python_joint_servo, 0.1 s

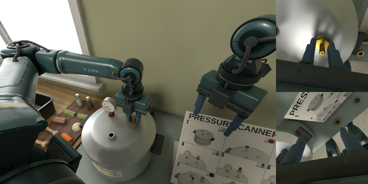R joints 125 11 -110 97 -57 76 95, 393 12 1156, 0 0 -100, -32 -95 0, 75. L joints 97 65 -101 128 -90 85 -107, 353 243 1038, 0 0 -100, 17 -99 0, 25. Torso joints 481. Base. Head 35 38. Camera 100 49 1422, 65 45 -61, 57 -82 0
right.servo_j([2.179, 0.191, -1.913, 1.699, -0.988, 1.321, 1.650])
right.gripper.move(0.075)
left.servo_j([1.701, 1.129, -1.755, 2.233, -1.568, 1.481, -1.869])
left.gripper.move(0.025)
torso.move(0.481)
base.move(0.000, 0.000, 0.000)
head.move(0.603, 0.661)

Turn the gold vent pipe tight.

right.servo_j([2.186, 0.192, -1.906, 1.692, -0.980, 1.334, 1.645])
left.servo_j([1.726, 1.122, -1.769, 2.235, -1.562, 1.489, -2.255])
left.gripper.move(0.018)
torso.move(0.476)
